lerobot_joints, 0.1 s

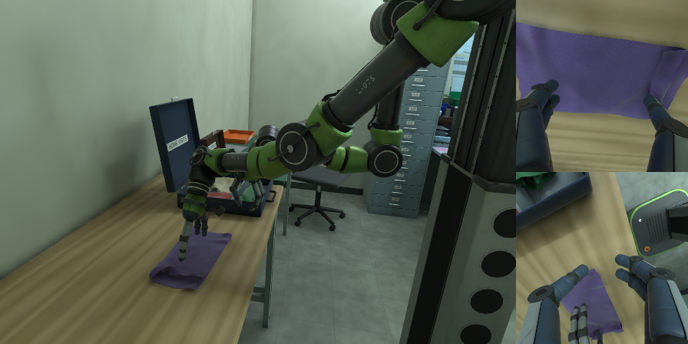R joints -8 -8 110 -18 -67 -151, 471 -199 922, -1 0 -100, -95 32 1, 38, tips 0 -28 145, 12 27 147, -12 27 147. L joints -32 35 42 -36 -95 -56, 591 -11 867, 8 0 -100, 3 100 0, 122, tips 0 70 145, 12 -69 147, -12 -69 147. Torso joints 745. Base. Camera 291 768 1356, 14 -94 -31, -99 -16 5
{"right_j1.pos": -8.0, "right_j2.pos": -8.0, "right_j3.pos": 110.4, "right_j4.pos": -18.4, "right_j5.pos": -67.2, "right_j6.pos": -151.5, "right_grip.pos": 30, "right_thumb_x.pos": 0.0, "right_thumb_y.pos": -28.0, "right_thumb_z.pos": 145.3, "right_index_x.pos": 11.5, "right_index_y.pos": 27.0, "right_index_z.pos": 146.9, "right_middle_x.pos": -11.5, "right_middle_y.pos": 26.7, "right_middle_z.pos": 146.8, "left_j1.pos": -31.7, "left_j2.pos": 35.3, "left_j3.pos": 42.0, "left_j4.pos": -36.3, "left_j5.pos": -95.0, "left_j6.pos": -56.0, "left_grip.pos": 97, "left_thumb_x.pos": 0.0, "left_thumb_y.pos": 70.0, "left_thumb_z.pos": 145.4, "left_index_x.pos": 11.5, "left_index_y.pos": -68.6, "left_index_z.pos": 146.6, "left_middle_x.pos": -11.5, "left_middle_y.pos": -69.2, "left_middle_z.pos": 146.6, "t1.pos": 745.4, "forward.pos": 0.0, "left.pos": 0.0, "turn_left.pos": 0.0}

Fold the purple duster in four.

{"right_j1.pos": -7.7, "right_j2.pos": -8.6, "right_j3.pos": 111.4, "right_j4.pos": -18.6, "right_j5.pos": -67.7, "right_j6.pos": -151.1, "right_grip.pos": 30, "right_thumb_x.pos": 0.0, "right_thumb_y.pos": -28.5, "right_thumb_z.pos": 145.5, "right_index_x.pos": 11.5, "right_index_y.pos": 26.8, "right_index_z.pos": 147.0, "right_middle_x.pos": -11.5, "right_middle_y.pos": 27.1, "right_middle_z.pos": 146.9, "left_j1.pos": -31.8, "left_j2.pos": 36.5, "left_j3.pos": 38.1, "left_j4.pos": -36.2, "left_j5.pos": -92.8, "left_j6.pos": -54.3, "left_grip.pos": 96, "left_thumb_x.pos": 0.0, "left_thumb_y.pos": 69.6, "left_thumb_z.pos": 145.4, "left_index_x.pos": 11.5, "left_index_y.pos": -68.1, "left_index_z.pos": 146.5, "left_middle_x.pos": -11.5, "left_middle_y.pos": -68.8, "left_middle_z.pos": 146.3, "t1.pos": 745.4, "forward.pos": 0.0, "left.pos": -0.2, "turn_left.pos": 0.0}
